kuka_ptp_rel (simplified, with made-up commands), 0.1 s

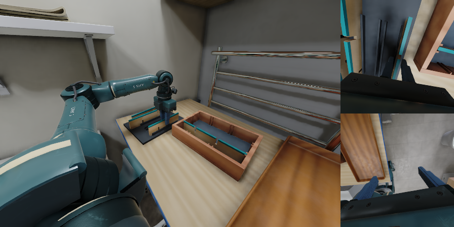R joints -7 136 37 87 -42 111 -155, 349 -331 324, 0 0 -100, 0 -100 0, 110. L joints 130 80 -120 102 -82 98 22, 394 444 53, 0 0 -100, 1 -100 0, 22. Torso joints 268. Base. Head 48 29. Camera 90 67 363, 59 65 -48, 74 -67 0

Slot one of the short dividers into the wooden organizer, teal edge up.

; hold
